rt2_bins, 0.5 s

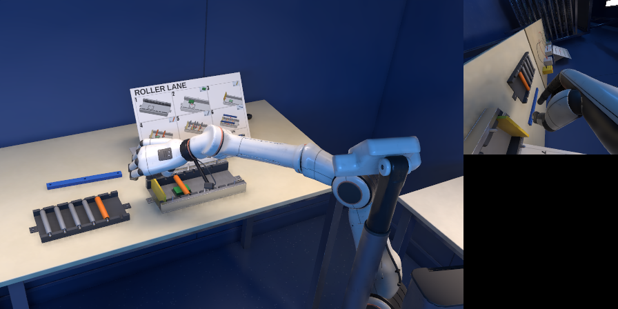R 536 606 108, 59 30 -75, -24 95 19, 10, tips 21 44 176, 22 89 178, 9 62 104, -14 56 93, -30 56 84. Base. Camera -768 633 1054, 81 -19 -55, -18 -98 7

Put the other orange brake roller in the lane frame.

0 103 212 122 126 124 134 237 128 128 128 129 128 128 127 128 129 128 128 128 128 127 128 128 128 128
